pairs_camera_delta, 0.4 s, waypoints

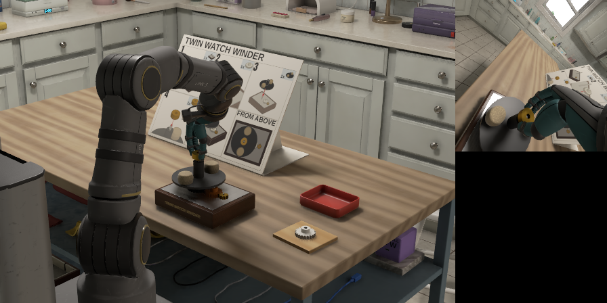R -64 3 1635, 1 94 35, -42 -32 85, 23, tips 13 22 104, 20 57 105, 5 58 105. Base. Camera 732, 0 -93 -37

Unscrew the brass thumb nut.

position x=+2 y=+0 z=+0 rotation rx=+0.8 ry=-51.9 rz=-19.1 grip=-16 thumb thumb_x=+1 thumb_y=+25 thumb_z=-9 index index_x=-2 index_y=-12 index_z=-4 middle middle_x=-1 middle_y=-12 middle_z=-4 | base forward=+0 left=+0 turn_left=+0.0
